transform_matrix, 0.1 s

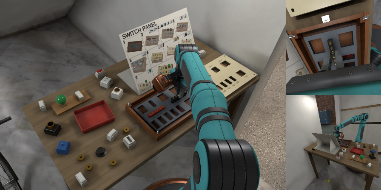R 419 -234 891, 0 0 -100, -100 -10 0, 13. Base. Camera -144 350 1710, 57 -39 -72, -55 -84 2
matrix: 0.098 -0.995 -0.001 0.419 -0.995 -0.098 0.001 -0.234 -0.001 0.001 -1.000 0.891; gripper: 0.013
base: 0.000 0.000 0.000

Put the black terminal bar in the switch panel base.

matrix: 0.098 -0.995 -0.001 0.419 -0.995 -0.098 0.001 -0.233 -0.001 0.001 -1.000 0.890; gripper: 0.007
